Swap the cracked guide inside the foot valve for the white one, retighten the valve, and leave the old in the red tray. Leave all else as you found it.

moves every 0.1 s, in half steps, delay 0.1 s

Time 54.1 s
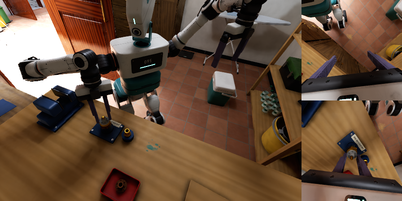C547 R450634338510596474594500535040e376596373 L589592395500600500589500547128e581552464

R500476500500500500510
R504462499504496501500
R510456497507492504500e521462494
R531468492512488505500e540448485
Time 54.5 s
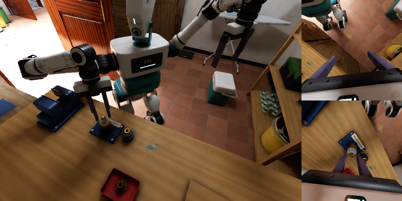C547 R451628338510597476593500537040e377593373 L589592395500600500589500547128e581552464

R552484484514484507500
R568500476517484508500
R580510473517484508500
R580520475515482509500
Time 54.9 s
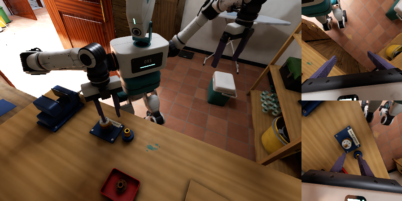C547 R463625334506599489588500547050e389582367 L589592395500600500589500547128e581552464

R570526477513482509500
R547532483510486508500
R523532492507490504500
R508520498
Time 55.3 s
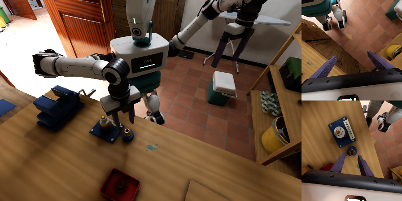C547 R476631330500600499582500557050e407578359 L589592395500600500589500547128e581552464

R502506499500500500500
hold
hold
R498516501
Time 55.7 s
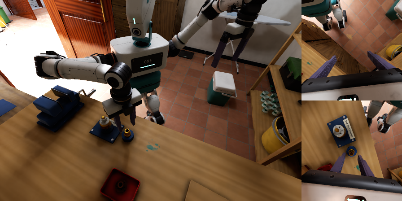C547 R476633330500600500581500558050e408579358 L589592395500600500589500547128e581552464

R498534501e493508498
R499548498e493512496
R499552498e492516494
R500544500e495514495
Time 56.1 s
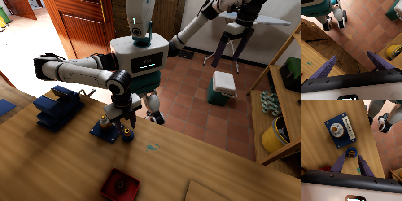C547 R476641329500600500581500558050e407581357 L589592395500600500589500547128e581552464

R500528500
R500512500
hold
hold
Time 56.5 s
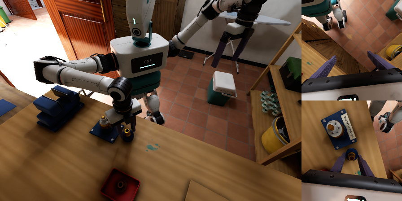C547 R476646330500600500581500558050e406583357 L589592395500600500589500547128e581552464

R500500500500500500460
R500500500500500500460
R500500500500500500460
R500500500500500500460
hold
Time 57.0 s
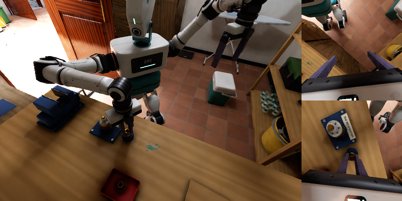C547 R476646330500600500581500558024e406583357 L589592395500600500589500547128e581552464

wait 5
R500480500
R500456500
R502428499
R500410500
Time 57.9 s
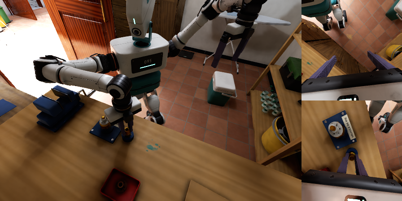C547 R476642329500600500582500558024e406582357 L589592395500600500589500547128e581552464

R496402501e515462517
R487404506e510462520
R466418513e487476522
R443438519e463492522
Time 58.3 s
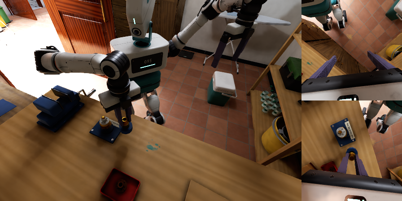C547 R475622330500600500581500558024e409575360 L589592395500600500589500547128e581552464

R422464525e440506524
R413484529e428520525
R419506530e431530522
R434522524e441534518
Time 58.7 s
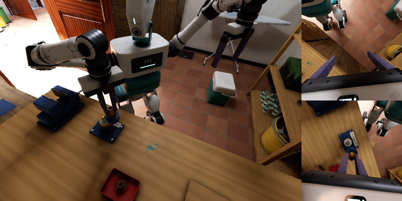C547 R459613335500600499581500558024e397576366 L589592395500600500589500547128e581552464

R460536515
R485538506
R498526501
hold
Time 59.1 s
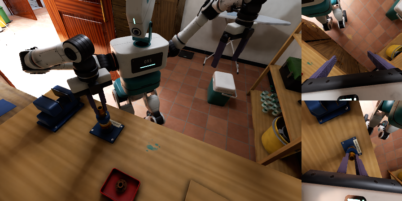C547 R450619339500600500581500558024e388582368 L589592395500600500589500547128e581552464

R500500500
hold
hold
R500502500
R500508500
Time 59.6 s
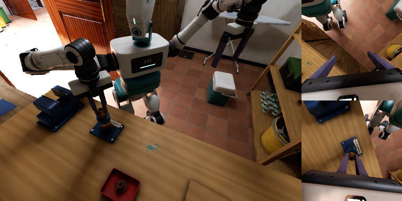C547 R450621339500600500581500558024e387583368 L589592395500600500589500547128e581552464

R500510500
R500510500
hold
hold
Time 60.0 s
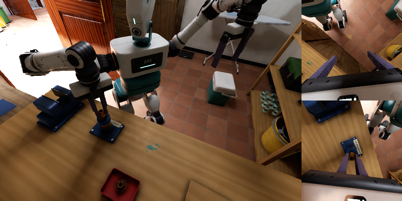C547 R450623339500600500581500558024e387584368 L589592395500600500589500547128e581552464

hold
R500508500
R500516500
R500516500
R500514500502500499540
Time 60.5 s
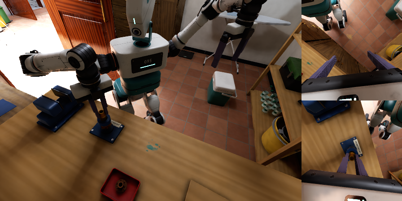C547 R450625339500600500581500558024e386585368 L589592395500600500589500547128e581552464

R501508502502500499540
R500502500500500500540
R500502500500500500540
R500502500500500500538
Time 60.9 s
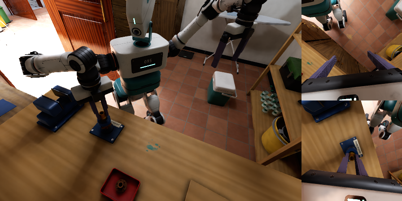C547 R450627339500600500581500558032e386586368 L589592395500600500589500547128e581552464

hold
hold
hold
hold
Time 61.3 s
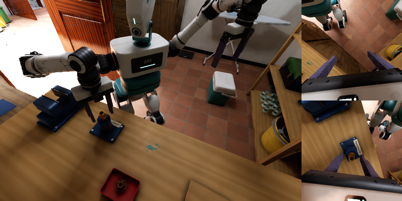C547 R450627339500600500581500558070e386586368 L589592395500600500589500547128e581552464

hold
R500518500500488500500
R500536500500476500500
R500544500500472500500
R500542500500474500500e490516501
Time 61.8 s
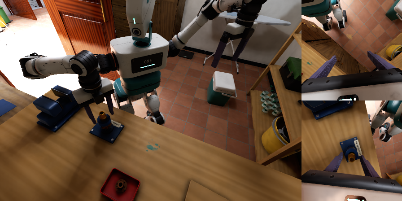C547 R450631339500600500576500565070e385588367 L589592395500600500589500547128e581552464

R500526500500484500500e491506505
hold
hold
R500500500500500500460
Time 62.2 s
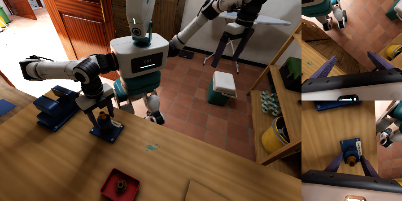C547 R450637339500600500567500574070e384590367 L589592395500600500589500547128e581552464

R500500500500500500460
R500500500500500500460
R500500500500500500460
R498500501500500500490
R500500500500500500490
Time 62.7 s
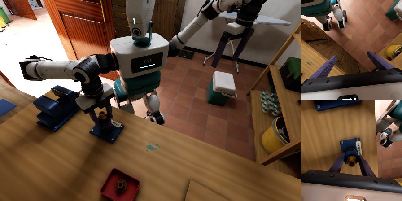C547 R450637339500600500567500574055e384590367 L589592395500600500589500547128e581552464

R500500500500508500490
R500500500500544500500 L500500500
R500500500500584500500
R500500500500604500500e498490507
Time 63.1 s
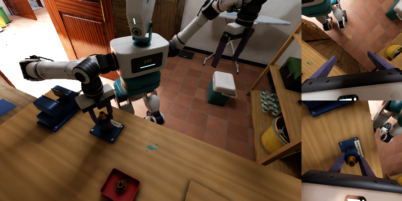C547 R450637339500600500582500557055e384590367 L589592395500600500589500547128e581552464

R500500500500606500500
R500500500500606500500
R500500500500608500500
R500500500500608500500e500488506
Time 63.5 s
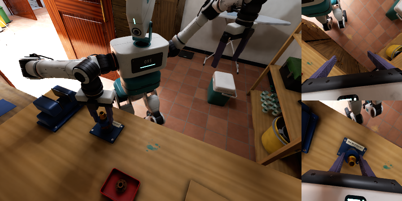C547 R450637339500600500598500481055e384588368 L589592395500600500589500547128e581552464

R500500500500606500500
R500500500500606500500
R500500500500608500500e500490506
R500502500500608500500
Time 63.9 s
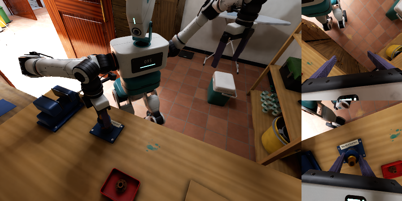C547 R450637339500600500554500416055e383587369 L589592395500600500589500547128e581552464

R500502500500608500500
R500502500500606500500
R500502500500606500500
R500502500500608500500e501506496
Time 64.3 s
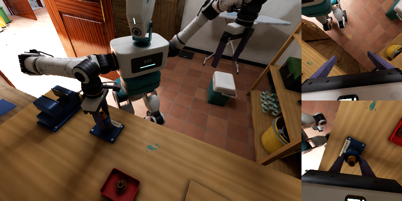C547 R450637339500600500478500403055e383585370 L589592395500600500589500547128e581552464

R500502500500608500500
R500502500500608500500
R500502500500606500500
R499502498500606500500e501504498
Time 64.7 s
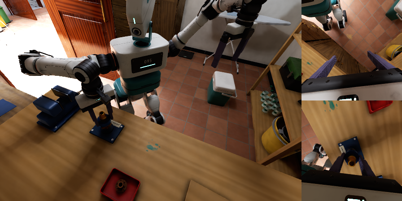C547 R450637339500600500414500449055e383585370 L589592395500600500589500547128e581552464

R499502498500608500500
R499502498500608500500
R499502498500608500500e499504498
R499502498500608500500
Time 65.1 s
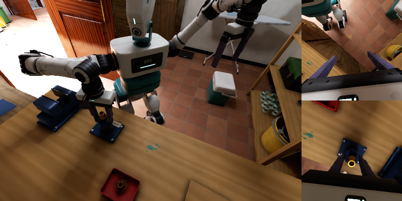C547 R450637339500600500403500526055e384585370 L589592395500600500589500547128e581552464

R499502498500608500500
R499502498500608500500
R499502498500606500500
R499502498500606500500
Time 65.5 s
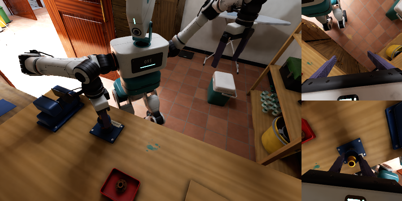C547 R450637339500600500452500588055e384585370 L589592395500600500589500547128e581552464

R499504498500600500500
R500502500500564500500
hold
hold
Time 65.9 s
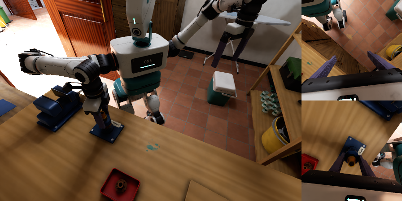C547 R450637339500600500508500600055e384584371 L589592395500600500589500547128e581552464

hold
R500502500500500500511
hold
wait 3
R500502500
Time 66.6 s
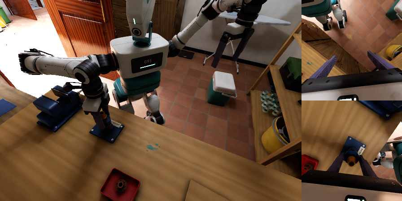C547 R450637339500600500508500600066e384584371 L589592395500600500589500547128e581552464

R500500500500476500500
R500500500500434500500
R500500500500406500500
R500500500500396500500
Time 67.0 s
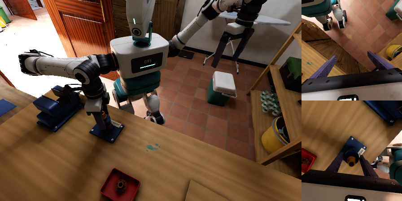C547 R450637339500600500486500599066e384585370 L589592395500600500589500547128e581552464

R500498500500396500500
R500498500500396500500e501506496
R500500500500396500500
R500500500500396500500
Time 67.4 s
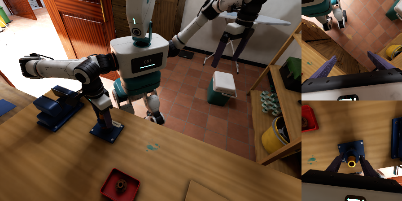C547 R450637339500600500420500560066e384588369 L589592395500600500589500547128e581552464

R499500498500396500500e499506498
R499500498500394500500
R500500500500394500500
R500500500500396500500
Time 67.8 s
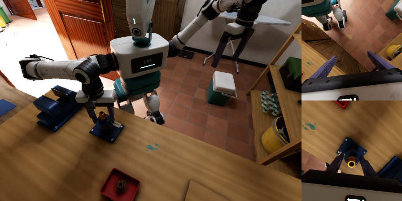C547 R450637339500600500401500486066e384589368 L589592395500600500589500547128e581552464

R500500500500396500500e498504499
R500500500500396500500
R500500500500396500500
R500500500502396499500
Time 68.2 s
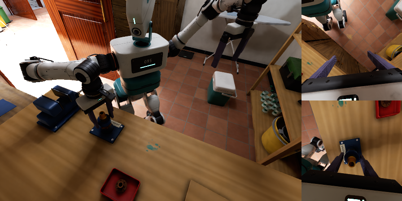C547 R450637339500600500440499420066e384591367 L589592395500600500589500546128e581552464

R500500500502396499500e499504498
R500500500500396500500
R500498500500394500500
R500500500500394500500
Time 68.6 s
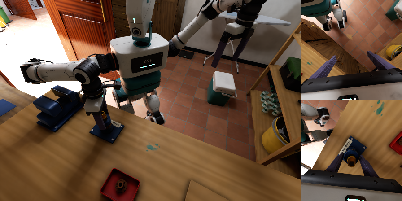C547 R450637339500600500514500401066e384593366 L589592395500600500589500547128e581552464

R500500500500396500500e500502500
R498500501500396500500
R500498500500396500500
R500500500500396500500
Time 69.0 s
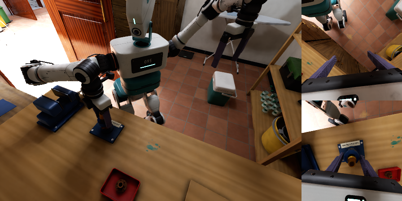C547 R450637339500600500580500440066e384594365 L589592395500600500589500547128e581552464

R500500500500418500500
R500500500500460500500
hold
hold
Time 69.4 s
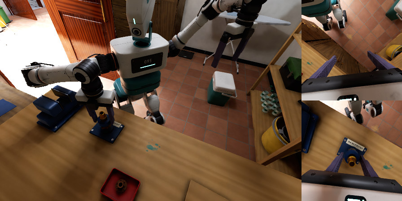C547 R450637339500600500600500492066e384596365 L589592395500600500589500547128e581552464

R500502500500502500460
R500500500500500500460
R500500500500500500460
hold
R500500500500500500490
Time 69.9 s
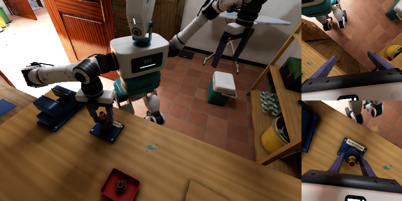C547 R450637339500600500600500492055e384596365 L589592395500600500589500547128e581552464

R500500500500500500490
R500500500500524500490e497492505
R500500500500566500500
R500500500500596500500
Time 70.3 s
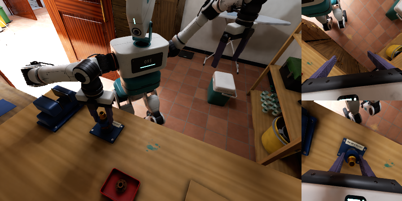C547 R450637339500600500598500479055e384595365 L589592395500600500589500547128e581552464

R500500500500604500500
R500500500500604500500e499490504
R500500500500606500500
R500500500500606500500
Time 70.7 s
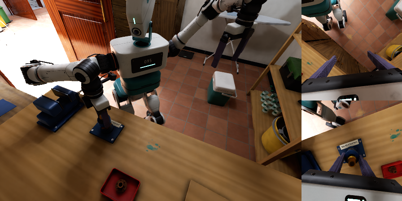C547 R450637339500600500555500416055e384594366 L589592395500600500589500546128e581552464

R500500500500606500500
R500500500500606500500e499492504
R500500500500606500500
R500500500500606500500
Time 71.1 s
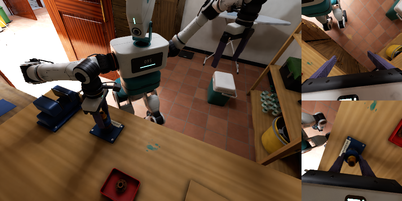C547 R450637339500600500479500402055e384592366 L589592395500600500589500547128e581552464

R502500499500606500500e500488506
R502500499500606500500
R499500498500606500500
R499500498500606500500
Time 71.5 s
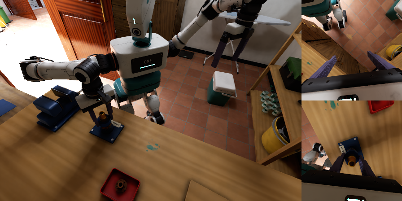C547 R450637339500600500415500447055e384590367 L589592395500600500589500547128e581552464

R499500498500606500500e499490504
R499500498500606500500
R499500498500606500500
R499500498500606500500e500490506
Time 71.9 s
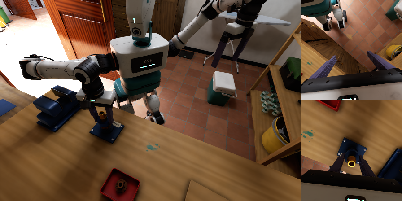C547 R450637339500600500403500523055e384589368 L589592395500600500589500547128e581552464

R499500498500606500500
R499500498500606500500
R499500498500606500500e500490506
R499500498500606500500
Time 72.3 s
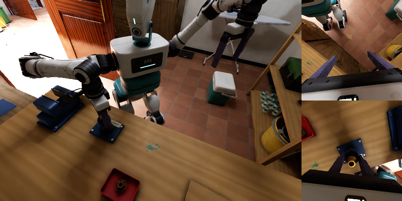C547 R450637339500600500448500585055e384587369 L589592395500600500589500547128e581552464

R499500498500606500500
R498500499500582500500
R498500501500540500500
hold
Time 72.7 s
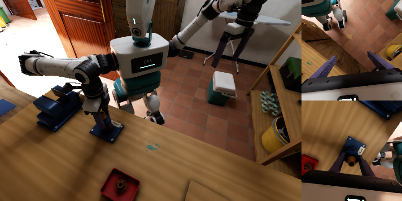C547 R450637339500600500511500599055e384586370 L589592395500600500589500547128e581552464

hold
R500500500500500500511
hold
hold
hold
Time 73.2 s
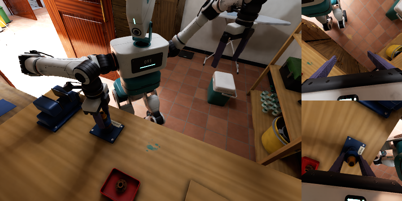C547 R450637339500600500513500599064e384585370 L589592395500600500589500547128e581552464

R498500501500492500500e497494505
R500500500500456500500
R500500500500416500500
R500500500500400500500
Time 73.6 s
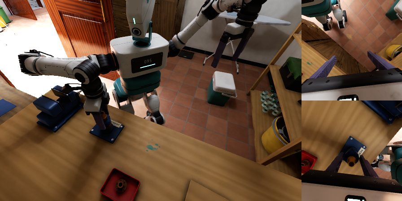C547 R450637339500600500490500600066e383585370 L589592395500600500589500546128e581552464

R500500500500396500500
R500500500500396500500e499506498
R500500500500396500500
R500500500500394500500
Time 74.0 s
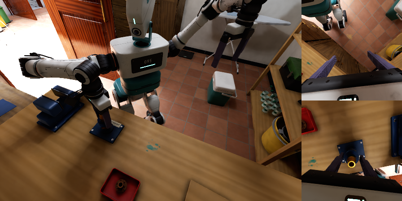C547 R450637339500600500423500564066e383587369 L589592395500600500588500547128e581552464

R500502500500394500500
R500500500499396498500e499504498
R500500500500396500500
R500500500500396500500
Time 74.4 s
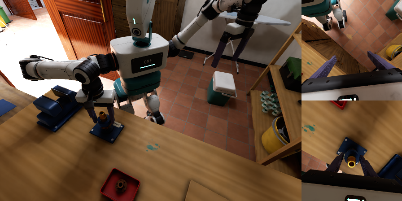C547 R450637339500600500400500491066e383589368 L589592395500600500589500546128e581552464

R500500500500396500500
R500500500500396500500
R500500500500396500500e499504498
R499500498500396500500
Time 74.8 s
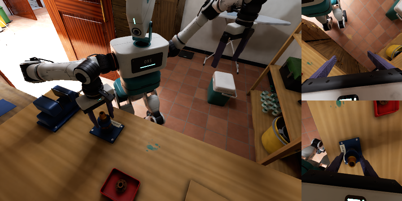C547 R450637339500600500436500423066e384591367 L589592395500600500589500547128e581552464

R500500500500394500500
R500500500500394500500e499506498
R500500500500396500500
R500500500500396500500
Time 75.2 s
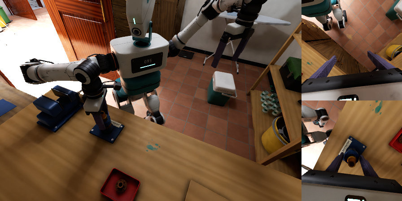C547 R450637339500600500510500400066e384593366 L589592395500600500589500547128e581552464

R500500500500396500500
R500500500500396500500e501504498
R500500500500396500500
R500500500500396500500
